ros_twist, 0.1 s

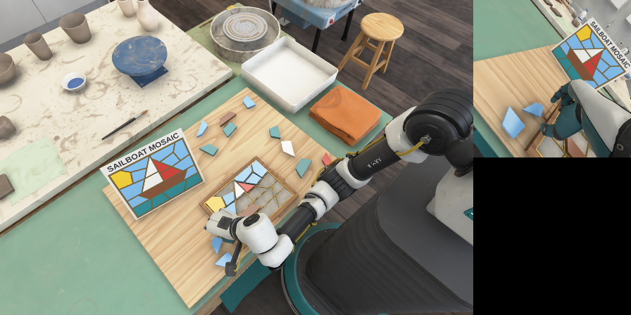R 400 -405 65, 0 -2 -100, 32 -95 2, 30, tips 15 16 125, 15 78 126, 6 43 74, -10 40 65, -22 39 59. Base. Camera 499 -209 924, -32 -37 -87, -73 68 -1

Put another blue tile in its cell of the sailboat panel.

twist: {linear: {x: 0.061, y: 0.003, z: 0.000}, angular: {x: -0.01, y: 0.00, z: 0.17}}
gripper: {position: 0.030}
thumb: {thumb_x: 0.000, thumb_y: 0.000, thumb_z: 0.000}
index: {index_x: 0.000, index_y: 0.000, index_z: 0.000}
middle: {middle_x: 0.000, middle_y: 0.000, middle_z: 0.000}
ring: {ring_x: 0.000, ring_y: 0.000, ring_z: 0.000}
little: {little_x: 0.000, little_y: 0.000, little_z: 0.000}
cmd_vel: {linear: {x: 0.000, y: 0.000}, angular: {z: 0.00}}
